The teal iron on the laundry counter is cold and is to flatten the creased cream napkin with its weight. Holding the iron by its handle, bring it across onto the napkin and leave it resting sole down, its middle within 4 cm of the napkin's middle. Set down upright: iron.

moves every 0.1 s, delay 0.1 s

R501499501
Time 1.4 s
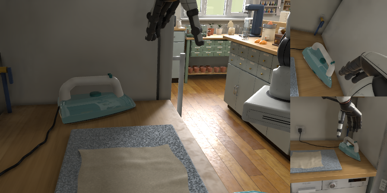C519 R523525445501600501420500560136t521485675i530648677m506649678r482650673l460647646e634457492

R496501503500501501500t500506501i500494501m500494500r500494500l500496502
R489505506t500511501i500489501m500488500r500488500l500492504
R479510511499503503500t500511501i500488500m500488500r500488500
R469513515498506506500t500512500i500489500m500488500r500488500
R463516518498509508500t500512500i500488500m500488500r500488500l501497502
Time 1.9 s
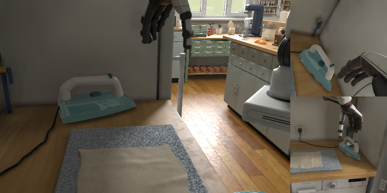C519 R514529448496600499423498564114t521498677i530633678m506635678r482635673l460639650e630458491

R460518519498510509500t500512500i500489500m500488500r500488500l501496502
R459519519498511510500t500505500i500497500m500499500r500494500l501491504
R459519519498512512500t500516500i500492500m500496500r500496500l500489504
R459519520498513512500t500499500i500499500m500499500l500501500
R459518519498512512500t500509500i500493500m500495500r500499500l500501500
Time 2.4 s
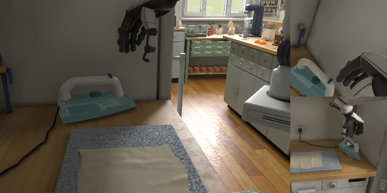C519 R493539457481598498438489578086t521515677i530621678m506625678r482624673l461628654e620462487

R459518519498511511500t500495500i500502500m500498500l500497501
R459519519498510510500
R463517517499508509500
R468514515499506507500
R476509511499503505500
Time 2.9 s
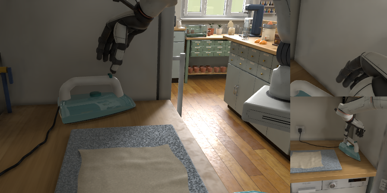C519 R470549467466594500455484588090t521511677i530622678m506622678r482623673l462623656e605469483

R483506508500502503500l499503499
R491503504
hold
Rl499503499
hold
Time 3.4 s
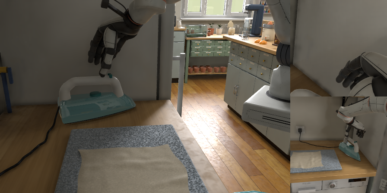C519 R463552470463593500458483589090t521511677i530622678m506622678r482623673l462621657e598474482

hold
Rl500503499
hold
R502497500
Rl499503499
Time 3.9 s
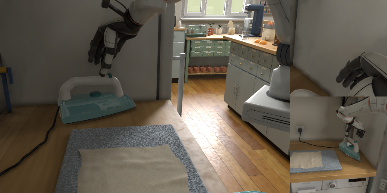C519 R464552470463593501458482589090t521511677i530622678m506622678r482623673l463620657e598474482

R502498501
Rl499503499
hold
R500500500t500503500i500497500m500497500r500497500l498507498
R496505499t500504500i500495500m500495500r500495500l498506498
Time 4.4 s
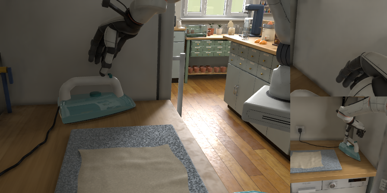C519 R464551470462593501458482589090t521511677i530622678m506622678r482623673l463617657e599473482

R492512498t500504500m500495500r500495500l498506498
R490520499t500504500i500495500m500495500r500495500l499505498
R491525500t500504500i500495500m500495500r500495500l499505498
R494525502t500504500i500495500m500495500r500495500l499505498
R497522503t500504500i500495500m500495500r500495500l499510497
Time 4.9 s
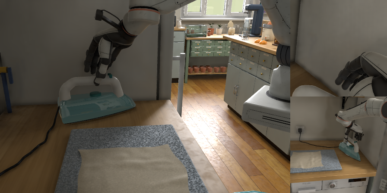C519 R459561469463593501458482589075t522517677i530614678m506614678r482615673l462619657e593478480

R500517503t500504500i500495500m500495500r500495500
R501510501t500504500i500495500m500495500r500495500
R501504501t500504500i500495500m500495500r500495500
Rt500504500i500495500m500495500r500495500
Rt500504500i500495500m500495500r500495500
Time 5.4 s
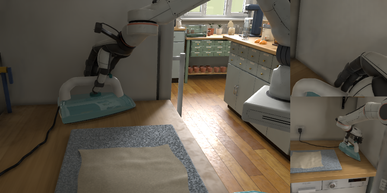C519 R458568470462593501458482589061t522523677i530606678m506606678r483607673l462625656e591480480

Rt500504500i500495500m500495500r500495500
Rt500504500i500495500m500495500r500495500
Rt500504500i500495500m500495500r500495500
Rt499504500i500495500m500495500r500495500
Rt499505500i500495500m500495500r500495500
